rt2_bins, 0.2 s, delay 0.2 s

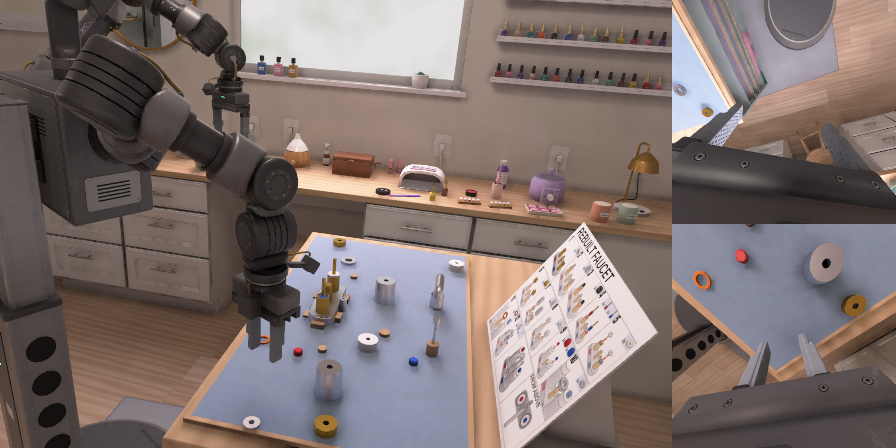R 64 -649 105, 1 1 -100, 7 -100 -1, 40. L 456 -21 299, 0 0 -100, 0 100 0, 110. Base. Camera -414 -1221 619, 69 62 -36, 69 -72 6

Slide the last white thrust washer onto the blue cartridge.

0 111 117 110 129 128 132 162 128 128 128 128 128 128 0 128 128 128
